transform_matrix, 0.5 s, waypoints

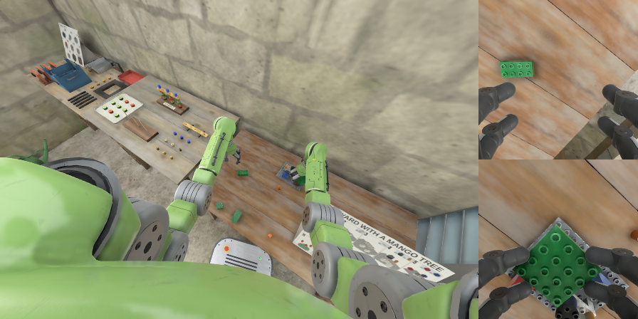R 564 -218 75, -2 -5 -100, -38 93 -4, 51, tips 19 -34 138, 18 33 135, -18 32 135, -18 -35 136. L 532 195 158, 0 0 -100, -27 96 0, 86, tips 19 51 147, 18 -51 147, -18 -50 147, -18 51 147. Base. Camera 101 18 896, 51 13 -85, 25 -97 0
right matrix: -0.926 -0.376 -0.019 0.564 -0.375 0.926 -0.054 -0.218 0.038 -0.042 -0.998 0.075; gripper: 0.051; thumb: 0.019 -0.034 0.138; index: 0.018 0.033 0.135; middle: -0.018 0.032 0.135; ring: -0.018 -0.035 0.136
left matrix: -0.964 -0.265 -0.002 0.532 -0.265 0.964 0.000 0.195 0.002 0.001 -1.000 0.158; gripper: 0.086; thumb: 0.019 0.051 0.147; index: 0.018 -0.051 0.147; middle: -0.018 -0.050 0.147; ring: -0.018 0.051 0.147
base: 0.000 0.000 0.000

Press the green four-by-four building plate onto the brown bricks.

right matrix: -0.927 -0.376 -0.019 0.563 -0.374 0.926 -0.053 -0.218 0.037 -0.042 -0.998 0.070; gripper: 0.036; thumb: 0.018 -0.026 0.136; index: 0.018 0.019 0.131; middle: -0.018 0.019 0.132; ring: -0.018 -0.019 0.131
left matrix: -0.964 -0.265 -0.002 0.532 -0.265 0.964 0.000 0.194 0.002 0.001 -1.000 0.159; thumb: 0.019 0.052 0.147; middle: -0.018 -0.051 0.147
